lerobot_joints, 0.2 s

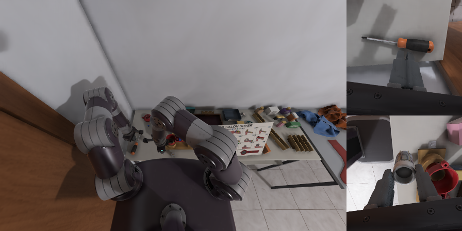R joints -51 37 36 97 -2 9 135, 275 77 944, 1 0 -100, 99 15 1, 38. L joints 20 43 41 93 1 3 54, 360 297 897, 0 0 -100, -97 26 0, 4. Torso joints 868. Base. Head 0 56. Camera 13 2 1732, 56 0 -83, 0 -100 0
{"right_j1.pos": -51.3, "right_j2.pos": 37.3, "right_j3.pos": 36.4, "right_j4.pos": 96.6, "right_j5.pos": -2.5, "right_j6.pos": 9.0, "right_j7.pos": 134.9, "right_grip.pos": 41, "left_j1.pos": 19.8, "left_j2.pos": 43.1, "left_j3.pos": 40.8, "left_j4.pos": 93.2, "left_j5.pos": 1.4, "left_j6.pos": 3.0, "left_j7.pos": 53.7, "left_grip.pos": 4, "t1.pos": 868.5, "forward.pos": 0.0, "left.pos": 0.0, "turn_left.pos": 0.0, "pan.pos": -0.1, "tilt.pos": 56.0}

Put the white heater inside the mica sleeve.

{"right_j1.pos": -47.5, "right_j2.pos": 32.4, "right_j3.pos": 34.6, "right_j4.pos": 99.5, "right_j5.pos": -1.4, "right_j6.pos": 12.8, "right_j7.pos": 129.0, "right_grip.pos": 38, "left_j1.pos": 19.7, "left_j2.pos": 43.1, "left_j3.pos": 40.7, "left_j4.pos": 93.1, "left_j5.pos": 1.4, "left_j6.pos": 3.1, "left_j7.pos": 53.8, "left_grip.pos": 7, "t1.pos": 868.4, "forward.pos": 0.0, "left.pos": 0.1, "turn_left.pos": 0.0, "pan.pos": -0.1, "tilt.pos": 56.0}
